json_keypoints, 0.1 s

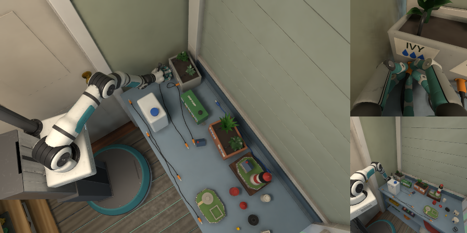R 690 468 46, 79 34 -51, -10 -75 -66, 14, tips 0 -16 145, 18 -6 145, 8 12 145, -8 12 144, -14 -5 144. Base. Camera 529 -332 1474, 7 32 -95, 95 -32 -4
{"arm": {"points": [594.6, 427.4, 106.7, 691.7, 480.3, 57.0, 688.2, 455.2, 35.0], "thumb": [0.0, -15.8, 144.9], "index": [18.0, -6.2, 144.8], "middle": [8.1, 11.8, 144.7], "ring": [-8.2, 11.5, 144.3], "little": [-13.6, -5.2, 144.3]}, "base": [0.0, 0.0, 0.000]}

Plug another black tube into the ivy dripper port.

{"arm": {"points": [589.1, 427.7, 106.8, 688.2, 487.6, 65.2, 683.2, 446.5, 29.8], "thumb": [0.0, -25.8, 146.9], "index": [23.0, -7.2, 146.8], "middle": [15.1, 20.8, 146.7], "ring": [-15.2, 21.5, 147.3], "little": [-25.6, -8.2, 147.3]}}
